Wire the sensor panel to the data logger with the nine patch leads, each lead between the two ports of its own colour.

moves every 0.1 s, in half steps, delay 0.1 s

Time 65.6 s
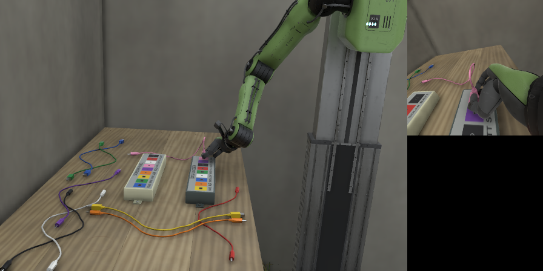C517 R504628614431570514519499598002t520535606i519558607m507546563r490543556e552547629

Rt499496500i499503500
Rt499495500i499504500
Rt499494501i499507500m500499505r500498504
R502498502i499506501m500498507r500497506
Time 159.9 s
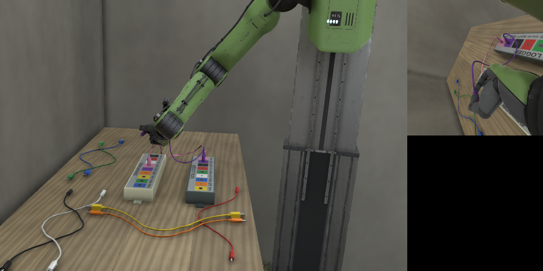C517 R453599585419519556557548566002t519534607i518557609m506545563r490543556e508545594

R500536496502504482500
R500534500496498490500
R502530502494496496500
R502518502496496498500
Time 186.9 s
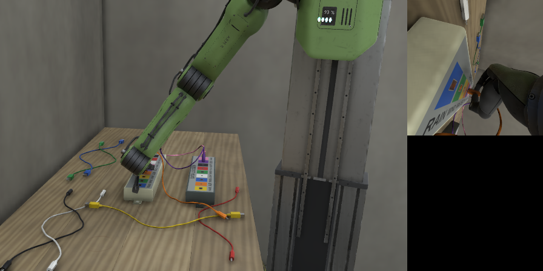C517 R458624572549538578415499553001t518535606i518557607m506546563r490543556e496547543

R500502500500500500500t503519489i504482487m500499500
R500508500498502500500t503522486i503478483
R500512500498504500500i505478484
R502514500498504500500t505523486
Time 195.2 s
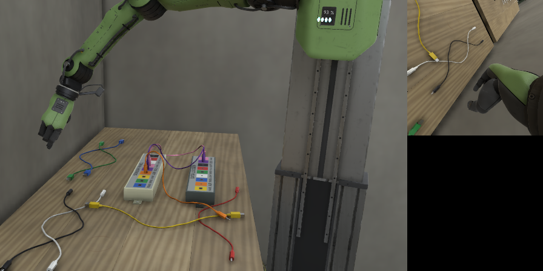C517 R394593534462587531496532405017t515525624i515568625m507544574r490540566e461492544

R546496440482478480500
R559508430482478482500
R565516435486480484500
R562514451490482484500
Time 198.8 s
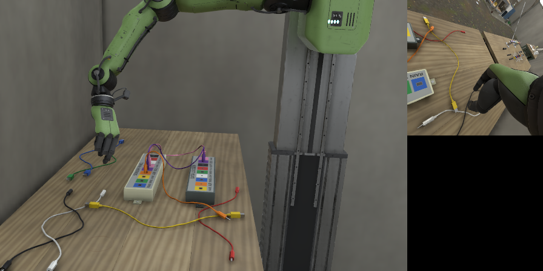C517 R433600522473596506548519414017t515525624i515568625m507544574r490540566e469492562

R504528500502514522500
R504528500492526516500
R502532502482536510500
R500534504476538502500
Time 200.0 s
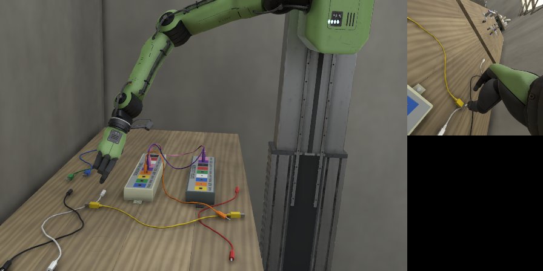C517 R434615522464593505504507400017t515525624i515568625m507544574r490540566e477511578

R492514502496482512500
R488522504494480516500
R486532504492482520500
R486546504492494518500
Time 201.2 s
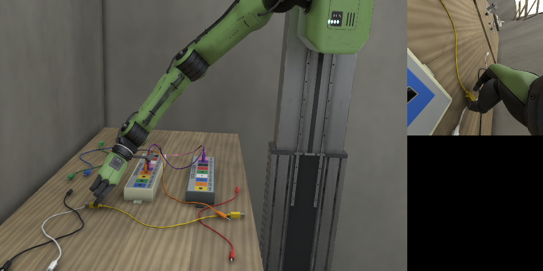C517 R429634523447585499501500400017t515525624i515568625m507544574r490540566e492537573

R500512498
R500506498
R500502500500500500500
hold
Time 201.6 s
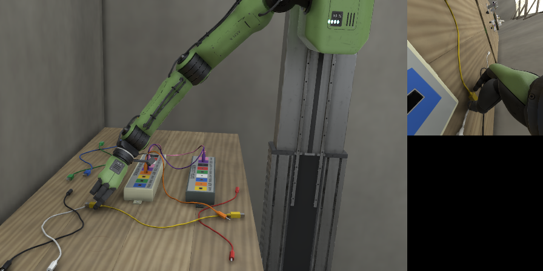C517 R429636522446584500501500400017t515525624i515568625m507544574r490540566e494540571

hold
Rt500503500i500498500
Rt500504500i500497500
Ri500497500
Rt500503500i500497500
Rt500503500i500497500
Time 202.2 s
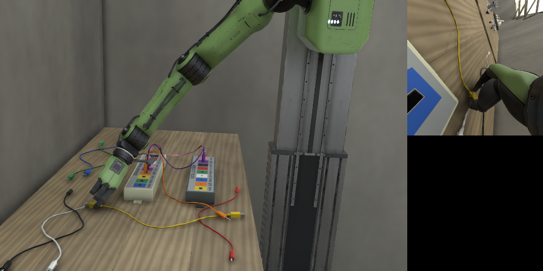C517 R429636522446584499501500400012t515528624i515566625m507544574r490540566e494540571

Ri500497500
Rt500503500i500496500
Rt499503500
Ri500496500
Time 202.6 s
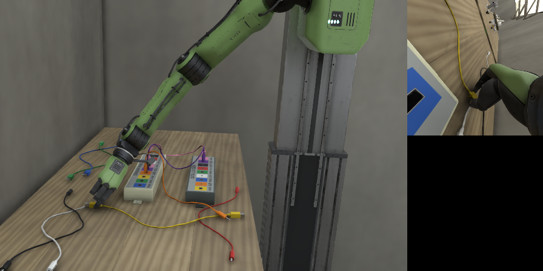C517 R429636522446584499501500400006t515532624i516562625m507544574r490540566e494540571

Rt500503500i500500501
Rt501503499i501496499
Rt501508498i501491497m500500497r500500497
Rt501512496i502486495
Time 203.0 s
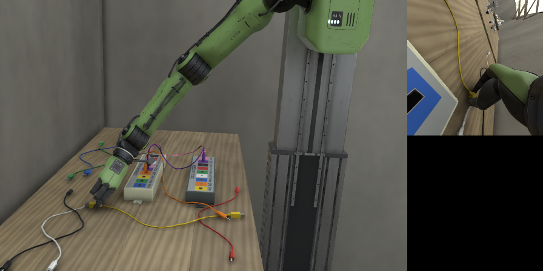C517 R429636522446584499501500400004t515533624i516561626m507544574r490540566e494540571

Rm500500497r500500497
Rt501514496i502487496m500500497r500500497
Rm500500497
Rm500500497r500500497
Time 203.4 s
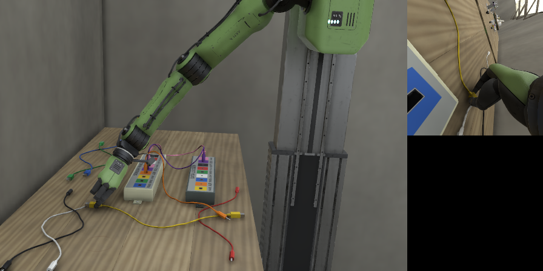C517 R429636522446584500501500400003t515534624i516560625m507544570r490540562e494540571

Rt502516495i503484494m500500497r500501497
R500492502500494500500t503525489i505475488m500500497
R500482504500490502500t504528488i506472486m500500497r500501498
R500474508502484502500t504529487i506471486m500500497r500501498
R500468510504480502500
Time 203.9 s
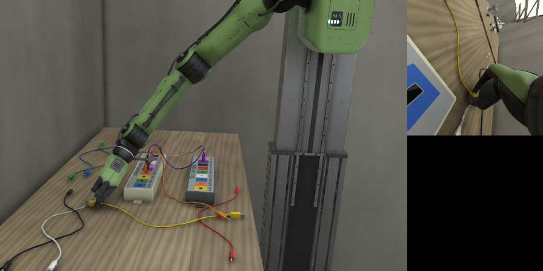C517 R429634523446584498504500400002t515534624i516559625m507544566r490541558e493538573

R502462512506474504500m500501498r500501498
R504454514508468504500
R508450520514462506500
R510448524518458506500
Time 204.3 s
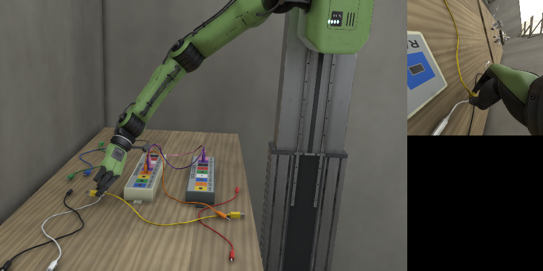C517 R429626525445583491523505403002t515535624i516559625m507545563r490543556e487529579

R508450524522456506500
R508454522524458506500
R508458520526458506500
R508462520524458504500
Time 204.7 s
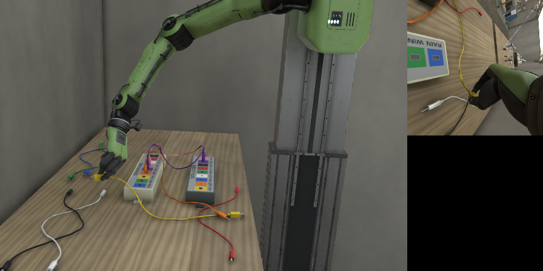C517 R431616530444582486552521417002t515535624i516559625m507545563r490543555e478512581

R510466520520458498500
R512468522516460492500
R512468522508464486500
R512468522502470482500
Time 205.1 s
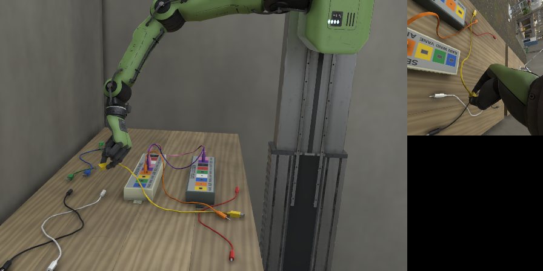C517 R433608534450585482575531442002t515535624i516559625m507545563r490543555e472499574

R514470526494474480500
R516474526490476484500
R516498518494482498500
R514524506498492514500
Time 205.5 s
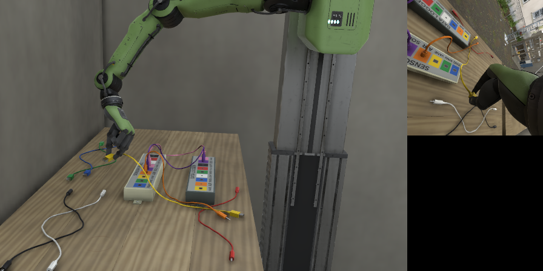C517 R437602539467590470589519459002t515535624i516559625m507545563r490543555e471497573

R510536496502500522500
R508536490504506524500
R506532490506508524500
R506526492508508524500
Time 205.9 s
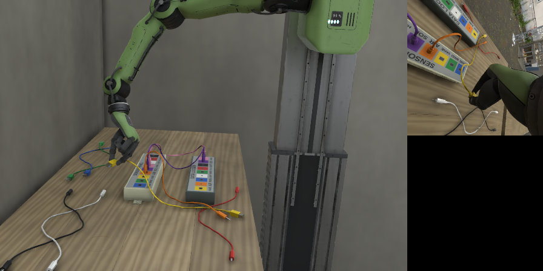C517 R438609539456585470587531461002t515535624i516559625m507545563r490543555e472498576

R508522494508508524500
R508518494508508522500
R510512494508510522500
R510508496508510524500
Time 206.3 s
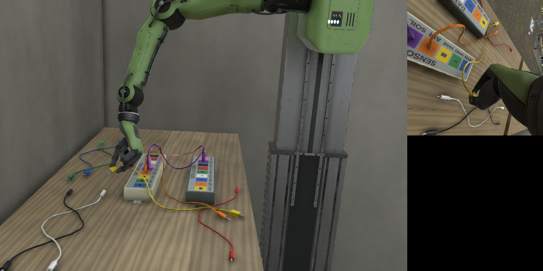C517 R439614538440577478577548458002t515535624i516559625m507545563r490543555e472499577

R512502498508510524500
R514498500508510522500
R514494502510510522500
R514490504510510522500
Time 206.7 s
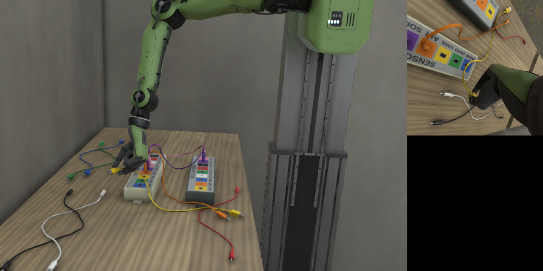C517 R441614537426566488564563456002t515535624i516559625m507545563r490543555e473499577

R516486506510510522500
R518482508510510522500
R520478510510510522500
R520474510510510522500
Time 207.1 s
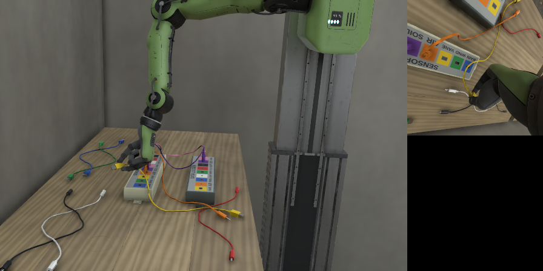C517 R444611539416554498549576457002t515535624i516559625m507545563r490543555e473499577

R522468512510510522500
R524466514510510522500
R526462518512508522500
R530460522514508522500
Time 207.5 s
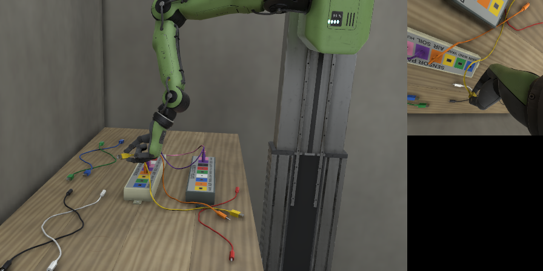C517 R449604542408539508533586460002t515535624i516559625m507545563r490543555e473499578

R540458530516506520500
R550460538522502516500
R564464551532494510500
R576468559540490502500
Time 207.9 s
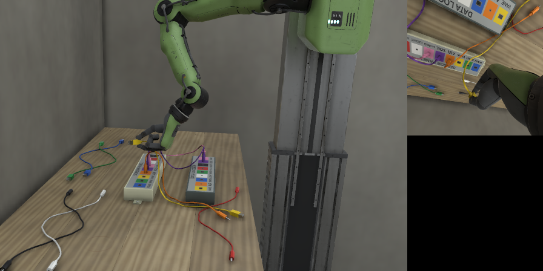C517 R457594548404524516519594471002t515535624i516559625m507545563r490543555e475501582

R577474561544486496500
R568482555544484492500
R556488548544480490500
R546492540544478488500
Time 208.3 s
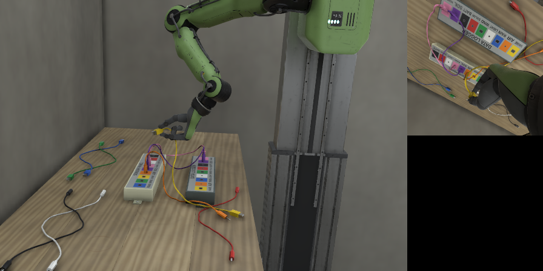C517 R473589561403522512523597504002t515535624i516559625m507545563r490543555e483507595

R534494534542476488500
R524496528540474488500
R514496522540472488500
R506496516540472490500
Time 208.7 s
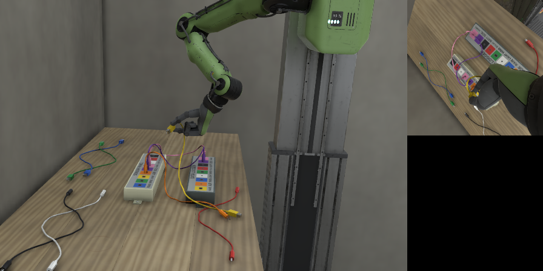C517 R481587568404529503528588538002t515535624i516559625m507545563r490543555e491512604

R500498512538470490500
R494500508538470490500
R486502504538470492500
R482502498538470492500
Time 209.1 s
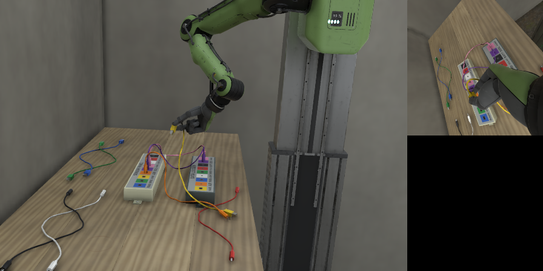C517 R482587571408538491522571567002t515535624i516559625m507545563r490543555e494513607

R476506492540472494500
R468510488542476496500
R462516482544482498500
R454522476546486498500
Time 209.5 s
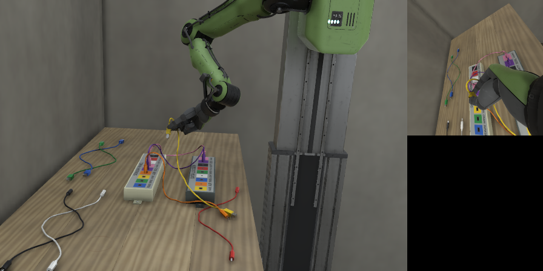C517 R477589569413546485509546588002t515535624i516559625m507545563r490543555e494517605

R446526470546488496500
R440528468544488492500
R444530472534490492500
R456528480524494492500
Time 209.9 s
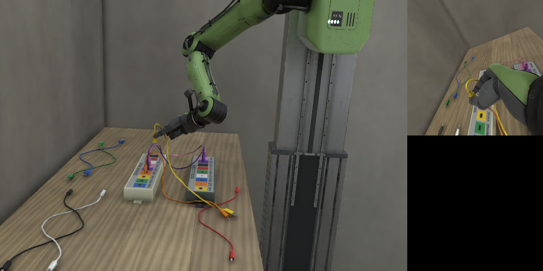C517 R465595564416553494501513599002t515535624i516559625m507545563r490543555e496528597

R474526490512498494500
R488524496502502496500
R496514500
hold
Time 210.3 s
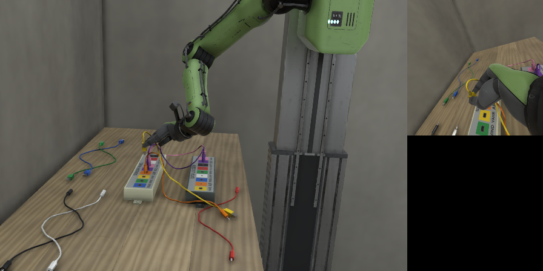C517 R458601561418558499500503600002t515535624i516559625m507545563r490543555e497533593

R502500500
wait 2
R500500500
R500504500
R500518500e500518500
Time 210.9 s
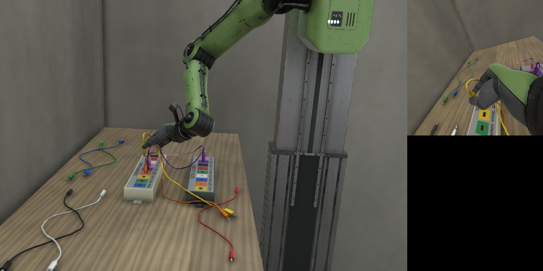C517 R458602561419558498500503600002t515535624i516559625m507545563r490543555e497533593

R502534500e500536500
R502546498e502548500
R500550498e502548498
R500546500e502546500
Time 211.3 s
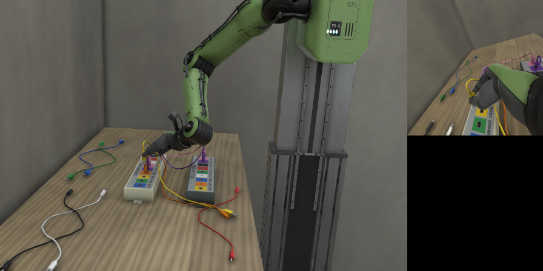C517 R458610561419558498500503600002t515535624i516559625m507545563r490543555e497540592

R502534500e500536500
R502516500
hold
hold
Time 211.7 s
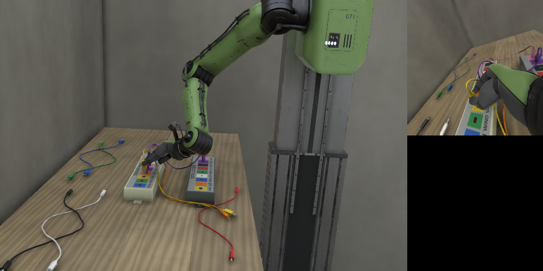C517 R458616561419558498500503600002t515535624i516559625m507545563r490543555e497547592

hold
hold
R500510498502504498500
R500520496504508498500
R502518498502506498500
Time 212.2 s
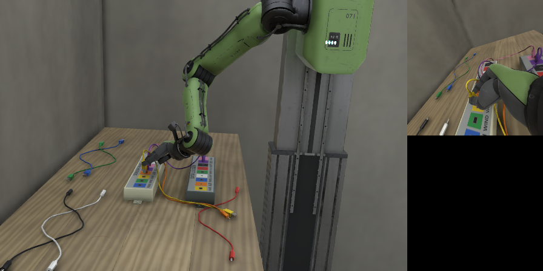C517 R458617561419559500501502600002t515535624i516559625m507545563r490543555e498548592

R502512500500502498500
R500510500
R500508500500502498500
hold
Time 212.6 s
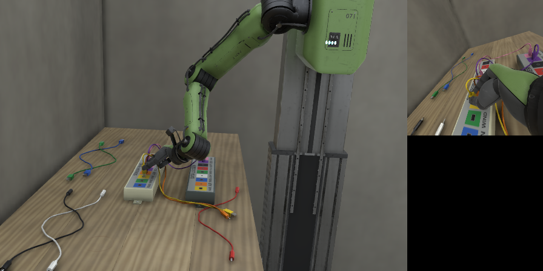C517 R458620561420560502504502600002t515535624i516559625m507545563r490543555e499551590

hold
hold
R500506498500502500500
R500508496500504500500
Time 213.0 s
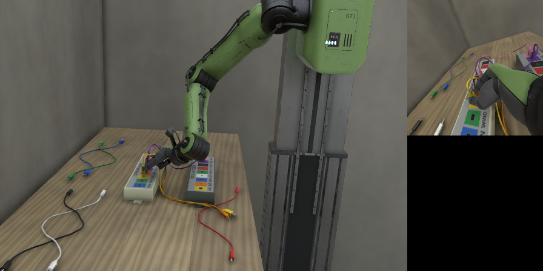C517 R458621561420560503505501600002t516535624i516559625m507545563r490543555e500551590

R500510496
R500510496498502498500
hold
hold
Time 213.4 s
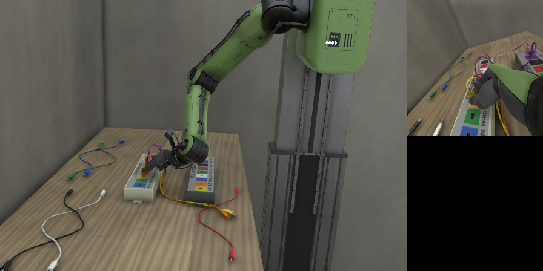C517 R458622561420560505507501600002t516535624i516559625m507545563r490543555e501553589

hold
R498510494t504538480i508462478
R496514492t505540478i509460476
R496518490498500496500i509460475
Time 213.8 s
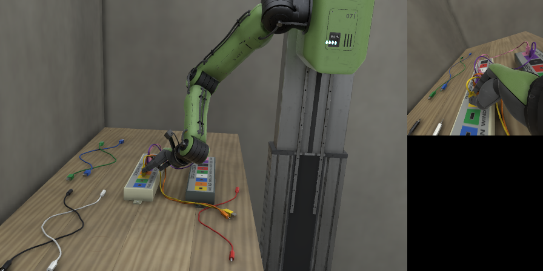C517 R458622561420560505508501600002t516535624i516559625m507545563r490543555e501553589

R494520488
hold
hold
hold
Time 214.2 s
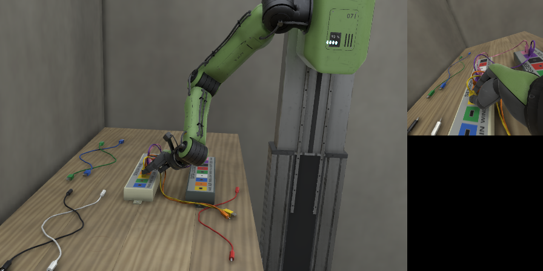C517 R458624560421561506508501600001t516538623i516562625m507545563r490543555e501554587

R498508496t504534482i507460478m500500501r500500501
R498504498t502517492i504476490m500498503r500499505
R498504498500500498500t500497500i500497498m499499506r500498508
Rt498489501i497506500m499499507r500500507
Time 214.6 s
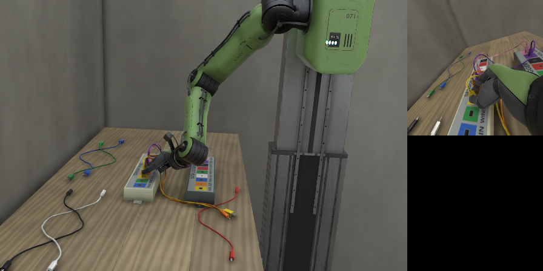C517 R459624560421561506508501600001t518537623i521561626m507544565r490542559e501554588

Rt497488501i495507500m500500506r500499505
R498500498i497506500m500500506r500499503
Rt499497501i497502500m500499503
Ri499500500m500500502
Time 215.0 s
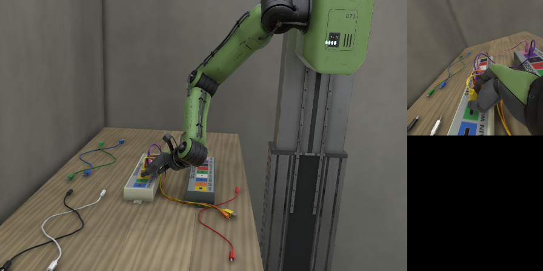C517 R458624559421561506508501600016t515525624i515569625m506544573r490540565e501555587

R506492498500498500500i500498500
R512486494t500501500
R518474496500496500500i500499500
R522460498502494502500
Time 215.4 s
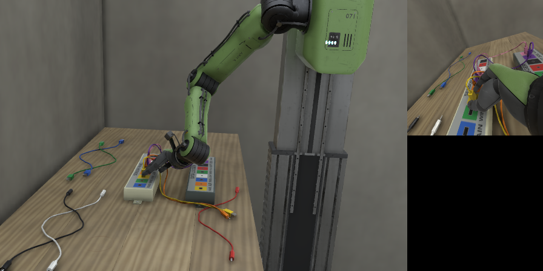C517 R460622559421561505507501600015t515526625i515568625m506543574r490540566e501554588

R524444502502486500500
R520434504502476498500
R514422504504464496500
R510414504508456496500
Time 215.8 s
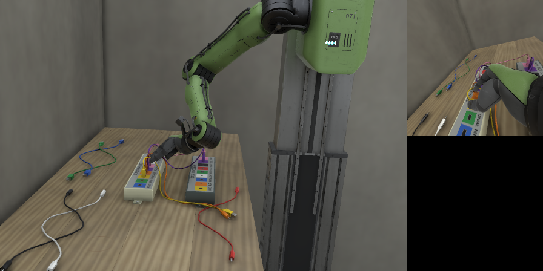C517 R465609559422562494492499600015t515526625i515568626m506543574r490540566e497546594

R510414500510454496500
R510422496512458498500
R510450494504476500500
R510480492494494500500
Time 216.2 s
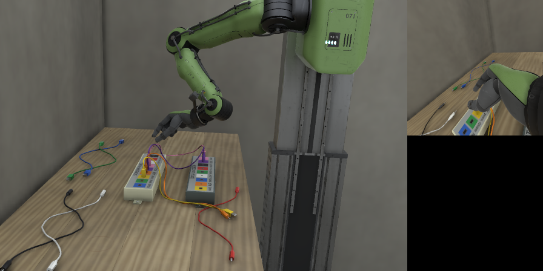C517 R467592558429565475461493592015t515526625i515568626m506543574r490540566e483524594

R504496496496500500500
R500500502
R500500502502500500500
hold
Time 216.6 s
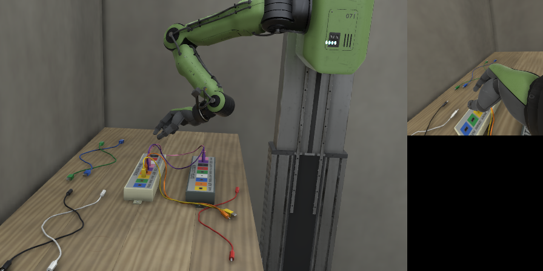C517 R468591557429565473460495592015t515526625i515568626m506543574r490540566e481521593

R500500500
hold
hold
R500490500e500488500
R500474500e500472500
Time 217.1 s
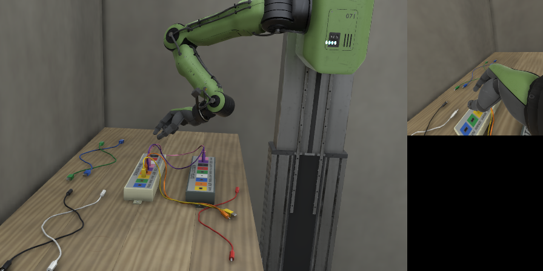C517 R468591557429565473460495592015t515526625i515568626m506543574r490540566e481521593

R500458500e498458498
R500452500e498452498
R500452500e498452498
R500458500e500456500
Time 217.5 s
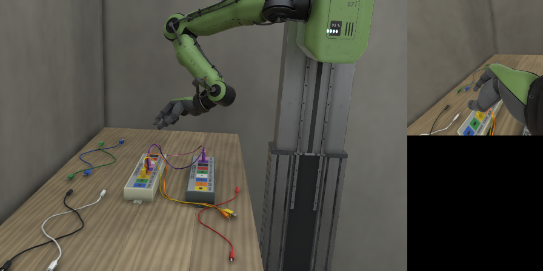C517 R468582557429565473460495592015t515526625i515568626m506543574r490540566e481513593

R500474500e500470500
hold
hold
R492514490486502498500t500499500i500501500
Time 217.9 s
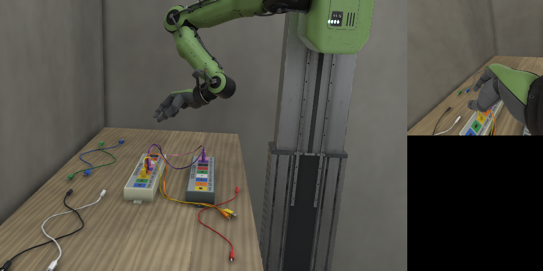C517 R468577557429565473460495592015t515526625i515568626m506543574r490540566e481507593

R484524474470502498500
R476518440460496496500
R473504406456486496500
R477490386460478494500
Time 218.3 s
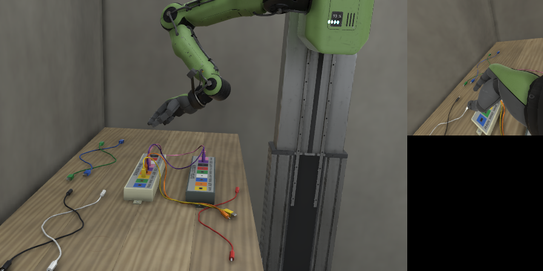C517 R464580547431558457459517589016t515525625i515569626m506543574r490540566e479505589

R487484384468476494500
R497494398466484488500
R499508422460496482500
R484528464460512478500
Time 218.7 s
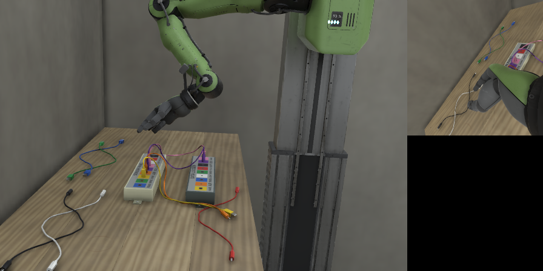C517 R462579523441547434450543575016t515525625i515569626m506543574r490540566e471497573

R466542490460522476500
R462536470460518474500
R468524440462510474500
R488528446464512466500
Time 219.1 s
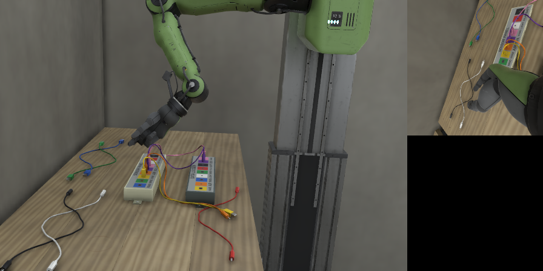C517 R455585516440535428468572562016t515525625i515569626m506543574r490540566e470494567

R508536470466520458500
R520538488468524452500
R522538494472526452500
R524536494476528452500
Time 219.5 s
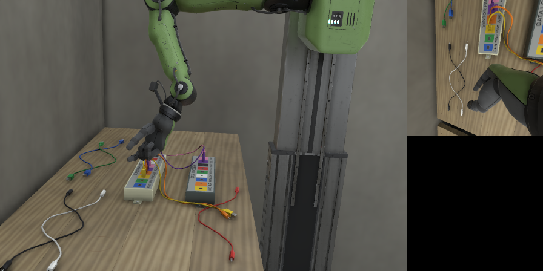C517 R456593509440535428502591542016t515525625i515569626m506543574r490540566e469492563

R526534492478530450500
R526532490480530448500
R526528494484530448500
R528524500488532448500
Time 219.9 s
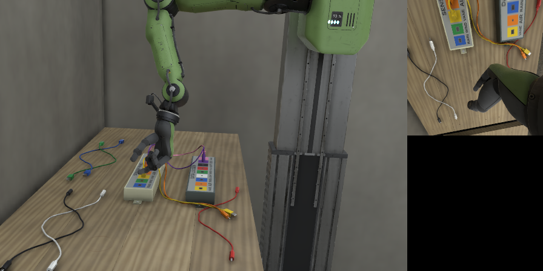C517 R461600508439546435544587522016t515525625i515569626m506543574r490540566e469492562

R528520502490532448500
R530516502492532448500
R530514504496532448500
R530510506500532448500
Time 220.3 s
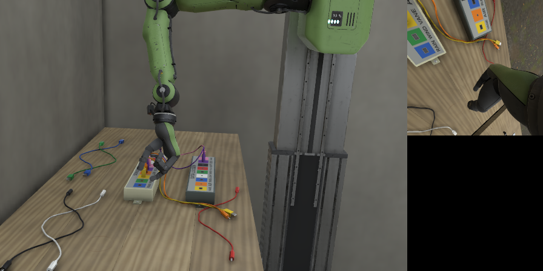C517 R468605508446565446577564501016t515525625i515569626m506543574r490540566e469492562

R530504506504532448500
R530500508508532448500
R528494512510532448500
R526488514512530448500
